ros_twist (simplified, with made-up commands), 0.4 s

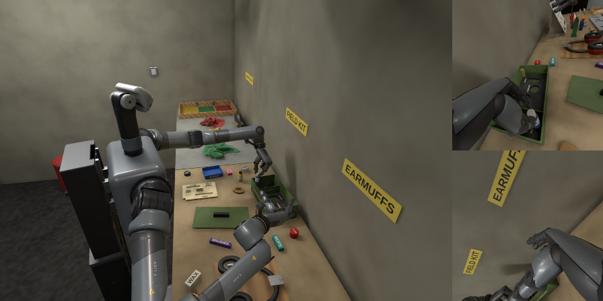R 496 -230 1106, 51 86 4, 81 -46 -36, 96, tips 17 -13 122, 29 106 123, 6 107 125, -18 107 121. L 662 152 940, -36 -3 -93, -40 91 12, 4, tips 17 -31 123, 24 -58 125, 6 -45 63, -14 -43 56. Base. Camera 28 -810 1709, 36 80 -48, 91 -42 -1

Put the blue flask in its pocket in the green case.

right_twist: {linear: {x: 0.000, y: 0.000, z: 0.000}, angular: {x: 0.00, y: 0.00, z: 0.00}}
right_gripper: {position: 0.096}
right_thumb: {thumb_x: 0.000, thumb_y: 0.000, thumb_z: 0.000}
right_index: {index_x: 0.000, index_y: 0.000, index_z: 0.000}
right_middle: {middle_x: 0.000, middle_y: 0.000, middle_z: 0.000}
right_ring: {ring_x: 0.000, ring_y: 0.000, ring_z: 0.000}
left_twist: {linear: {x: 0.001, y: -0.001, z: -0.086}, angular: {x: 0.00, y: 0.00, z: 0.00}}
left_gripper: {position: 0.000}
left_thumb: {thumb_x: 0.000, thumb_y: 0.000, thumb_z: 0.000}
left_index: {index_x: 0.000, index_y: 0.000, index_z: 0.000}
left_middle: {middle_x: 0.000, middle_y: 0.000, middle_z: 0.000}
left_ring: {ring_x: 0.000, ring_y: 0.000, ring_z: 0.000}
cmd_vel: {linear: {x: 0.000, y: 0.000}, angular: {z: 0.000}}
